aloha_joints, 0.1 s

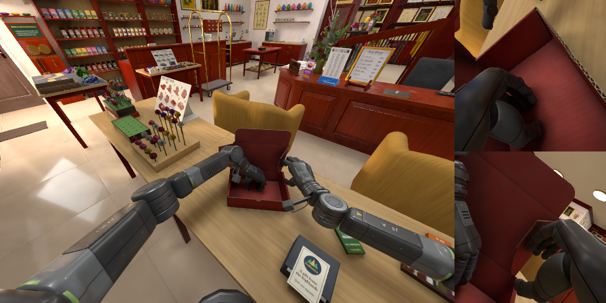R joints 38 61 -60 122 -19 -45 85, 521 -221 939, 67 11 -74, 73 12 68, 46, tips 15 16 124, 21 76 125, 4 78 126, -13 78 121, -28 80 109. L joints 66 -1 -69 47 86 -62 -55, 527 -108 817, 0 0 -100, 1 100 0, 27, tips 15 -27 123, 21 -68 125, 4 -69 125, -13 -70 122, -28 -72 109. Torso joints 298. Base. Head 2 38. Camera 94 -1 1400, 77 3 -64, 3 -100 0
[1.149, -0.018, -1.203, 0.825, 1.507, -1.091, -0.953, 0.28, 0.015, -0.027, 0.123, 0.021, -0.068, 0.125, 0.004, -0.069, 0.125, -0.013, -0.070, 0.122, -0.028, -0.072, 0.109, 0.658, 1.071, -1.043, 2.122, -0.340, -0.793, 1.486, 0.48, 0.015, 0.016, 0.124, 0.021, 0.076, 0.125, 0.004, 0.078, 0.126, -0.013, 0.078, 0.121, -0.028, 0.080, 0.109, 0.298, 0.000, 0.000, 0.000, 0.030, 0.658]

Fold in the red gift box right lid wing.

[1.143, -0.020, -1.205, 0.815, 1.504, -1.085, -0.960, 0.28, 0.015, -0.027, 0.124, 0.021, -0.067, 0.125, 0.004, -0.069, 0.125, -0.013, -0.070, 0.122, -0.028, -0.072, 0.109, 0.674, 0.927, -1.038, 2.027, -0.402, -0.836, 1.465, 0.49, 0.015, 0.015, 0.125, 0.022, 0.077, 0.125, 0.004, 0.078, 0.126, -0.013, 0.078, 0.121, -0.028, 0.080, 0.109, 0.298, 0.000, 0.000, 0.000, 0.030, 0.658]
